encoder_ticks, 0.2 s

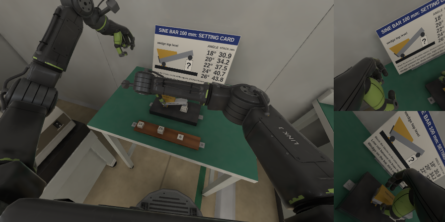R joints 79 -4 -88 76 33 -101 83, 542 56 886, 8 -25 -96, 97 -19 13, 40, tips 15 19 124, 24 74 126, 6 74 125, -10 41 61, -22 40 56. L joints 77 34 -41 70 67 -85 15, 631 220 1047, -7 -24 -97, -97 24 1, 22, tips 16 -21 107, 17 -73 107, 6 -43 74, -10 -40 66, -22 -39 60. Torso joints 370. Base. Camera 100 9 1333, 62 6 -78, 9 -100 0
2948,2002,1046,2918,2428,894,2989,40,15,19,124,24,74,126,6,74,125,-10,41,61,-22,40,56,2924,2430,1586,2847,2813,1076,2220,22,16,-21,107,17,-73,107,6,-43,74,-10,-40,66,-22,-39,60,370,0,0,2048

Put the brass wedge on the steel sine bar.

2998,2022,1039,2948,2480,884,2995,39,15,19,124,24,74,126,6,75,125,-10,41,63,-22,40,58,2924,2430,1586,2847,2813,1075,2220,22,16,-20,106,17,-73,107,6,-43,74,-10,-40,65,-21,-39,60,370,0,0,2048
